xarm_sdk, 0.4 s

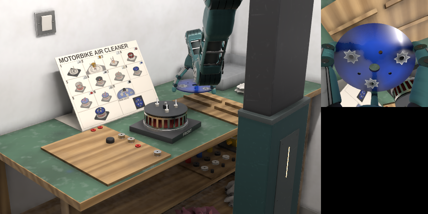R 434 -346 893, 0 -1 -100, -52 85 -1, 148, tips 0 -93 146, 82 47 146, -82 47 145. Base. Camera -730 1197 1541, 62 -70 -36, -75 -66 0
arm.set_servo_cartesian([434.0, -346.2, 892.9, -179.6, 0.0, -148.4])
arm.set_gripper_position(850)
arm.move_thumb(0.0, -93.4, 146.4)
arm.move_index(81.6, 47.1, 145.8)
arm.move_middle(-82.3, 47.5, 145.1)
base.move(0.0, 0.0, 0.0)

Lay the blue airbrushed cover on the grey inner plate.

arm.set_servo_cartesian([414.6, -257.8, 936.4, -180.0, -0.1, -145.3])
arm.move_thumb(0.0, -82.4, 150.6)
arm.move_index(63.4, 36.6, 153.6)
arm.move_middle(-66.6, 38.8, 151.8)
